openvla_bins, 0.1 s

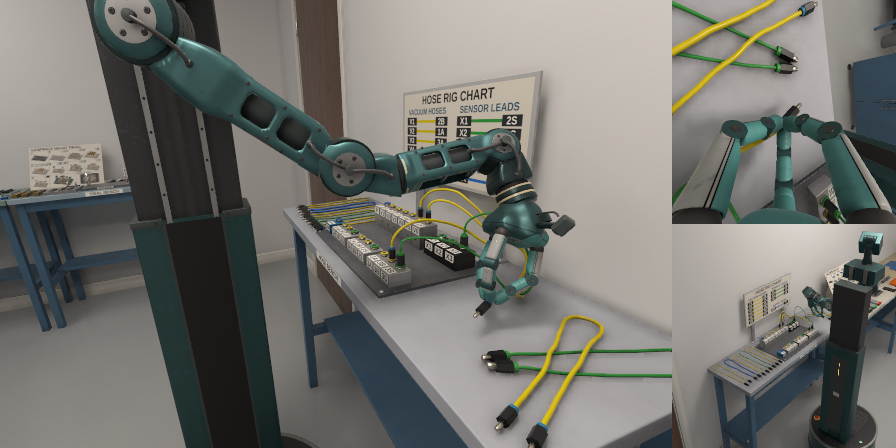R 253 111 556, -37 92 -8, -89 -33 32, 2, tips 0 -10 151, 6 3 150, -10 6 152. Base. Camera 1230, -6 -95 -30

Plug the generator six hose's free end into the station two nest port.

127 124 126 135 131 129 0 128 128 128 128 128 128 128 128 128 128 128 128
